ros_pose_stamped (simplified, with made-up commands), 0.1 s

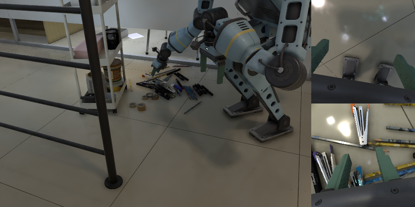R 287 -668 63, 18 -49 -85, -86 -50 10, 42. L 336 99 363, 0 0 -100, 0 -100 0, 110. Camera 866 964 812, -29 -82 -49, -93 35 -4
right_pose: {position: {x: 0.2871, y: -0.6677, z: 0.0626}, orientation: {x: 0.840, y: -0.470, z: 0.207, w: 0.177}}
right_gripper: {position: 0.0423}
left_pose: {position: {x: 0.3364, y: 0.0991, z: 0.3625}, orientation: {x: 1.000, y: 0.001, z: -0.002, w: 0.001}}
left_gripper: {position: 0.1100}

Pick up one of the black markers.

right_pose: {position: {x: 0.2732, y: -0.6610, z: 0.0656}, orientation: {x: 0.831, y: -0.486, z: 0.206, w: 0.175}}
left_pose: {position: {x: 0.3364, y: 0.0992, z: 0.3625}, orientation: {x: 1.000, y: 0.001, z: -0.002, w: 0.001}}
